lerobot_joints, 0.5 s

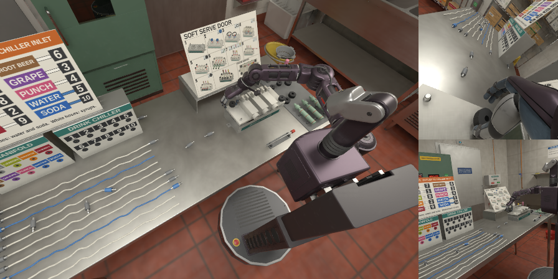R joints 93 15 -98 83 109 -49 -25, 496 111 928, 0 0 -100, 6 100 0, 46, tips 11 7 104, 20 65 105, 6 66 105, -9 34 55, -18 32 50. Torso joints 613. Base. Camera -108 435 1703, 48 -18 -86, -29 -96 4
{"j1.pos": 93.0, "j2.pos": 14.7, "j3.pos": -97.8, "j4.pos": 82.7, "j5.pos": 108.5, "j6.pos": -49.1, "j7.pos": -25.2, "grip.pos": 57, "thumb_x.pos": 10.9, "thumb_y.pos": 6.8, "thumb_z.pos": 104.4, "index_x.pos": 19.8, "index_y.pos": 65.3, "index_z.pos": 105.3, "middle_x.pos": 5.6, "middle_y.pos": 66.2, "middle_z.pos": 105.4, "ring_x.pos": -8.7, "ring_y.pos": 33.7, "ring_z.pos": 55.5, "little_x.pos": -17.9, "little_y.pos": 32.4, "little_z.pos": 49.7, "t1.pos": 613.1, "forward.pos": 0.0, "left.pos": 0.0, "turn_left.pos": 0.0}

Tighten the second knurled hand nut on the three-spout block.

{"j1.pos": 91.9, "j2.pos": 9.5, "j3.pos": -96.7, "j4.pos": 76.5, "j5.pos": 108.7, "j6.pos": -50.1, "j7.pos": -26.1, "grip.pos": 43, "thumb_x.pos": 13.1, "thumb_y.pos": 19.5, "thumb_z.pos": 103.7, "index_x.pos": 19.8, "index_y.pos": 65.1, "index_z.pos": 105.3, "middle_x.pos": 5.6, "middle_y.pos": 66.4, "middle_z.pos": 105.2, "ring_x.pos": -8.8, "ring_y.pos": 33.6, "ring_z.pos": 55.5, "little_x.pos": -17.4, "little_y.pos": 32.5, "little_z.pos": 49.2, "t1.pos": 613.1, "forward.pos": -0.3, "left.pos": 0.0, "turn_left.pos": 0.0}
